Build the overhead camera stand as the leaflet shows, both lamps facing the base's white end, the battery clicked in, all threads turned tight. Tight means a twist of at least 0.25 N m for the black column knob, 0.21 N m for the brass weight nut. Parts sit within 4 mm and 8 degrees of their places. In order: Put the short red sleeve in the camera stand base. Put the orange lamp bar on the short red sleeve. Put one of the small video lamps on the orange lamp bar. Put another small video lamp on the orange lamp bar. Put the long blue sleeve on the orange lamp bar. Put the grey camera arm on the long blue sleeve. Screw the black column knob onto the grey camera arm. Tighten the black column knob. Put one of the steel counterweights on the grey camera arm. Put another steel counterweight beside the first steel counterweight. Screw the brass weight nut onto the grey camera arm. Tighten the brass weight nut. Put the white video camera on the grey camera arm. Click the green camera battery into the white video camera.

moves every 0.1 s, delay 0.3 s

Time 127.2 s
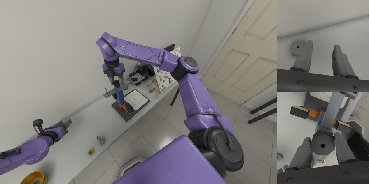C548 R466590347500600499594499466045e546555336 L384633309481557580597500523041e376537215

R499499500500568500500
R499499500500568500500e493517502
R499499500500568500500
R499499500500568501500
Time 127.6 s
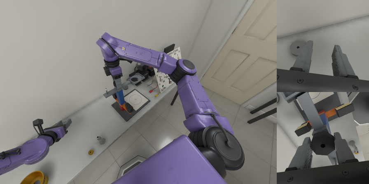C548 R466590347500600500541500409045e545559337 L384633309481557580597500523041e376537215

R499499500500566501500
R499499500500563501500
R499499500500554500500
R499499500500535500500
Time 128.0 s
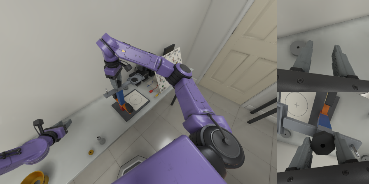C548 R466590347500600500464500407045e544565337 L384633309481557580597500523041e376538215

hold
hold
hold
hold
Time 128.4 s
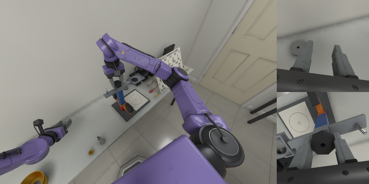C548 R466590347500600500416500446044e542569337 L384634309481557580597500523041e376538215

R499499500500501500514
hold
hold
hold
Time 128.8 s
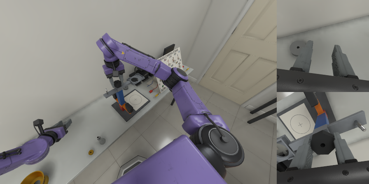C548 R466590347500600500413500450043e542570337 L384633309481557580597500523041e376538215

R501500500500497500500
R501500500500489500500
R500501500500476500500
R500501499500458500500
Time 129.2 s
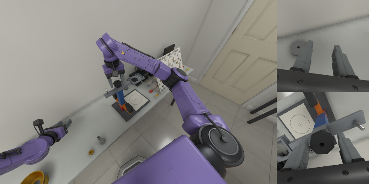C548 R466590347500600500413500450057e542570337 L384634309481557580597500523041e376538215

R500500499500444500500
R501500500500435500500
R501499500500432500500
R500499500500431500500
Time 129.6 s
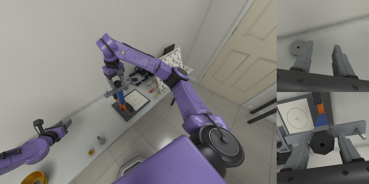C548 R466590347500600500434500425057e542569337 L384634309481557580597500523041e376538215

R500499500500431500500
R500500500500431500500e503489499
R500500500500431500500
R500500500500431500500
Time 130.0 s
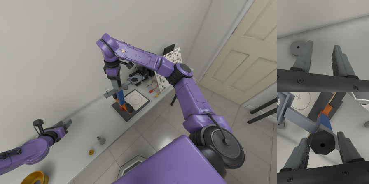C548 R466590347500600500508500400057e544564337 L384633309481557580597500523041e376538215

R500499500500431500500
R500500500500431500500
R500499500500431500500
R500500500500431500500
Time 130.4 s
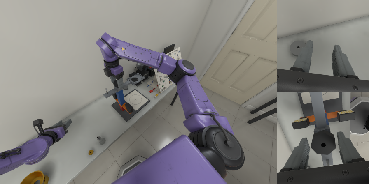C548 R466590347500600500579500438057e545559337 L384633309481557580597500523041e376538215

R501500500500431500500
R501500500500431500500e502492498
R500499500500431500500
R500500500500430500500
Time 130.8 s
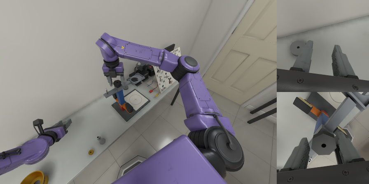C548 R466590347501600500599499516057e546554336 L384633309481557580597500523041e376538215

R500499500500430500500
R500500500500431500500
R500499500500431500500
R500500500500431500500
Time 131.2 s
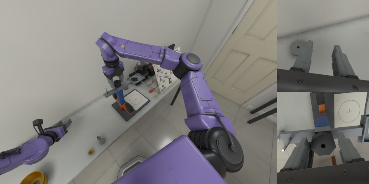C548 R466590347500600500555499583057e547551335 L384633309481557580597500523041e376537214

R500500500500431500500
R500500500500431500500e501495499
R500499500500431500500
R500500500500431500500
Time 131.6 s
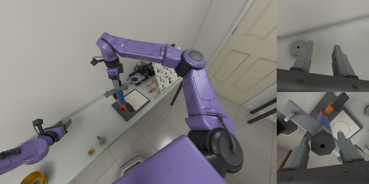C548 R466590347500600501477499597057e548547334 L384633309481557580597500523041e376537214

R500500500500439500500
R500500500500460500500
hold
hold
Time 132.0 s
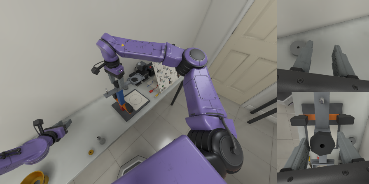C548 R466590347499600501413499550057e548545333 L384633309481557580597500523041e376538215

R500499500500499500460
R500499500500500500460
R499499500500500500460
R499499500500500500490
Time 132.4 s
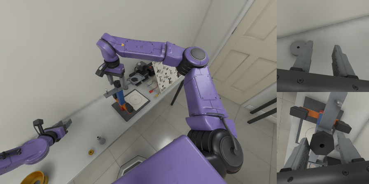C548 R466590347499600500403499526055e548544333 L384633309481557580597500523041e376538215

R499499500500508500490
R499499500500528500490
R499499500500548500500
R499499500500561500500e498509503
R499499500500566500500
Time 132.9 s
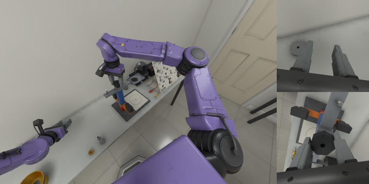C548 R466590347500600500404500528043e548544333 L384633309481557580597500523041e376538215

R499499500500567500500
R499499500500567500500
R499499500500567500500
R499499500500567500500
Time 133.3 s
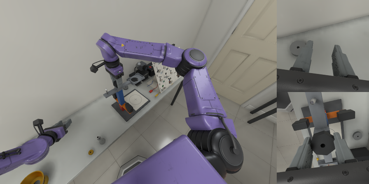C548 R466590347500600500438500579043e548546334 L384633309481557580597500523041e376538215

R499499500500567500500
R499499500500567500500
R499499500500567500500e498511503
R499499500500567500500
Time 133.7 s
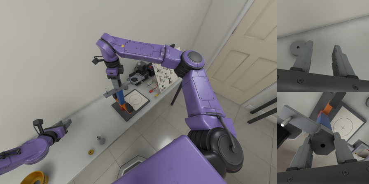C548 R466590347500600500512500599043e547549334 L384633309481557580597500523041e376537215

R499499500500567500500
R499499500500567500500
R499499500500567500500
R499499500500567500500
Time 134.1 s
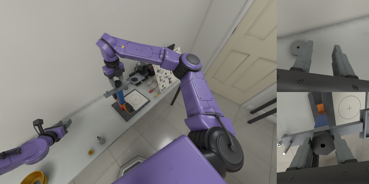C548 R466590347501600500579500562043e547552335 L384633309481557580597500523041e376538215

R499499500500567500500
R499499500500566500500e497514502
R499499500500566500500
R499499500500567500500
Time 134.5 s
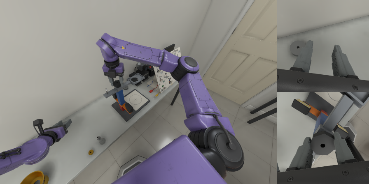C548 R466590347500600500599500488043e546555336 L384633309481557580597500523041e376538215

R499499500500567500500
R499499500500567500500
R499499500500567500500
R499499500500567500500
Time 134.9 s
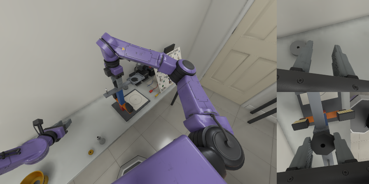C548 R466590347500600499562499421043e545560337 L384633309481557580597500523041e376537214

R499499500500567500500
R499498500500567500500
R499498500500567500500
R499498500500559500500e493515500
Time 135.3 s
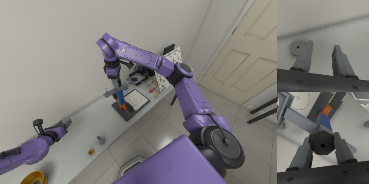C548 R466590347500600500488500401043e544564337 L384633309481557580597500523041e376537214

R499498500500539500500
hold
hold
hold
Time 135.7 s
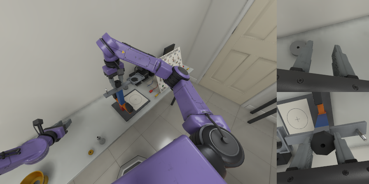C548 R466590347500600500423500437043e542568337 L384633309481557580597500523041e376537214

hold
R499498500500500500514
hold
hold
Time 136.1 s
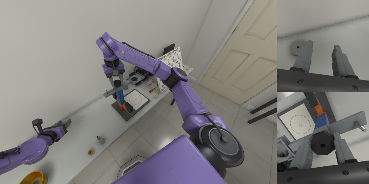C548 R466589347500600500413500450043e541569337 L384632309481557580597500523041e376537214

hold
R501500500500498500500
R501501500500490500500
R500501500500477500500
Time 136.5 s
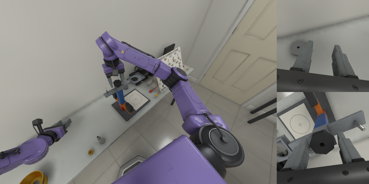C548 R466589347500600500413500450057e541569337 L384632309481557580597500523041e376537214

R500501500500458500500
R500500500500443500500
R500500500500435500500
R500499500500432501500
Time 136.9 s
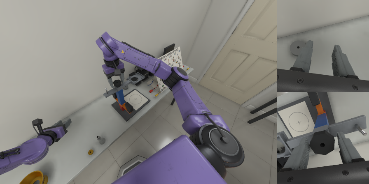C548 R466589347500600500423500436057e542569337 L384632309481557580597500523041e376537214

R500500500500431500500
R500500500500431500500
R500500500500431500500
R500499500500431500500
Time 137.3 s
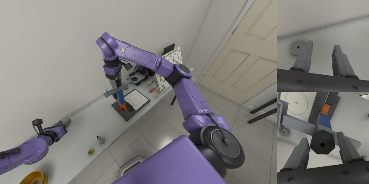C548 R466589347500600500488500401057e543564337 L384632309481557580597500523041e376537214

R501499500500431500500
R501499500500431500500
R501500500500431500500
R500500500500431500500
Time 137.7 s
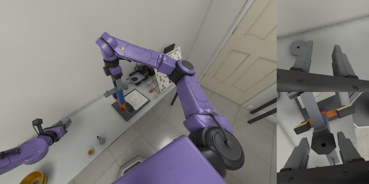C548 R466589347500600500565500424057e545559337 L384632309481557580597500523041e376537214

R500500500500431500500e502491499
R500499500500431500500
R500500500500431500500
R500500500500431500500
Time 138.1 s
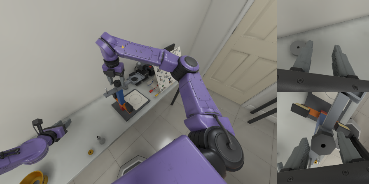C548 R466589347501600500600499495057e546555336 L384632309481557580597500523041e376537214

R500500500500431500500
R500499500500431500500
R500500500500431500500
R500499500500431500500e502493498
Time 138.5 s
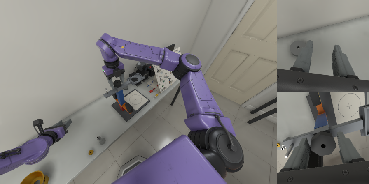C548 R466590347501600500571499570057e547552335 L384633309481557580597500523041e376538215

R500500500499430500500
R500499500500430500500
R500500500500431500500
R500500500500431500500
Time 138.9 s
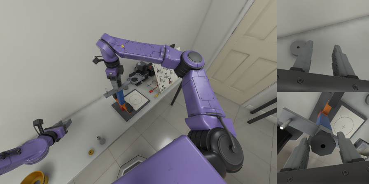C548 R466590347500600501497499600057e548548334 L384633309481557580597500523041e376538215

R500500500500431500500
R500500500500439500500
R500499500500460500500
hold
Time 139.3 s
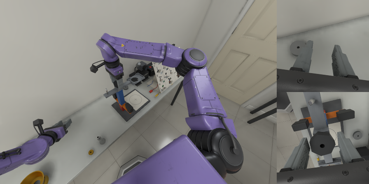C548 R466590347500600500425500566057e548546333 L384633309481557580597500523041e376538215

hold
R500500500500499500460
R500500500500500500460
R500500500500500500460
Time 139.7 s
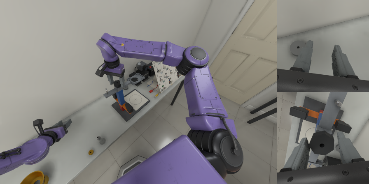C548 R466590347499600500403499526057e548544333 L384633309481557580597500523041e376538215

R499500500500500500490
R498500500500508500490e499504501
R498500500500528500490
R499500500500549500500
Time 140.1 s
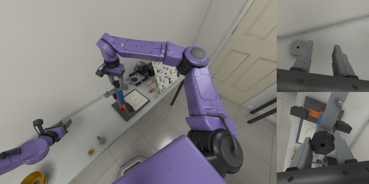C548 R466590347500600500403500526043e548544333 L384633309481557580597500523041e376538215

R498500500500561500500 L499500499
R498500500500566500500
R498500500500567500500
R498500500500567500500e498509503
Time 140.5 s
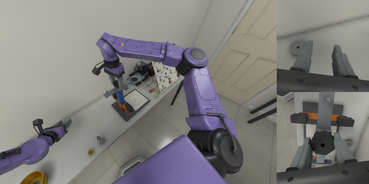C548 R466590347500600500418500558043e548545333 L384633309481557580597500523041e376537215

R498500500500567500500
R498500500500567500500
R498500500500567500500
R499500500500567500500 L500501501
